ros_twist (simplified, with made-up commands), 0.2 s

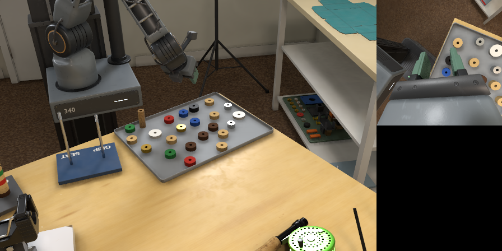R 264 335 121, -47 44 -76, 68 74 1, 45. Base. Camera 1435 -22 729, -80 24 -55, 31 95 -4

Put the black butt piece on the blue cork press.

twist: {linear: {x: 0.000, y: 0.000, z: 0.000}, angular: {x: 0.00, y: 0.00, z: 0.00}}
gripper: {position: 0.045}
cmd_vel: {linear: {x: 0.141, y: 0.002}, angular: {z: 0.21}}
